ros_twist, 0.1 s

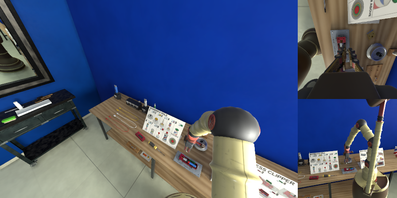R 448 -216 169, 8 -10 -99, 71 -69 12, 9. Base. Camera 62 176 1014, 80 -13 -59, -16 -99 0

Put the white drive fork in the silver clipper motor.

twist: {linear: {x: -0.020, y: 0.044, z: -0.169}, angular: {x: 0.00, y: 0.00, z: 0.00}}
gripper: {position: 0.000}
cmd_vel: {linear: {x: 0.000, y: 0.000}, angular: {z: 0.00}}
